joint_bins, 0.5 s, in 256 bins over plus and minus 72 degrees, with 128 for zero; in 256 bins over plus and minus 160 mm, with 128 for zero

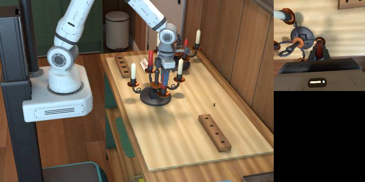R joints 22 18 118 2 45 -23, 474 -159 168, 0 3 -100, 0 -100 -3, 20. Torso joints 489. Base. Camera -6 -1535 998, 22 83 -52, 97 -24 3

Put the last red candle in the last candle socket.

128 128 128 128 128 128 72 128 128 128 128
